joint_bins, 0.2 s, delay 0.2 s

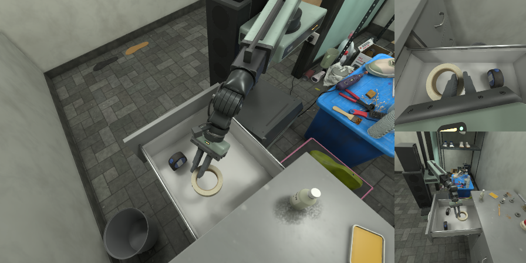R joints 72 72 -9 -53 15, 247 -721 737, 7 -61 -79, -99 -10 0, 19. Torso joints 439. Camera 439 -821 1351, -42 29 -86, 69 72 -10

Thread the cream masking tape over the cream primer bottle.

128 128 128 128 128 1 144
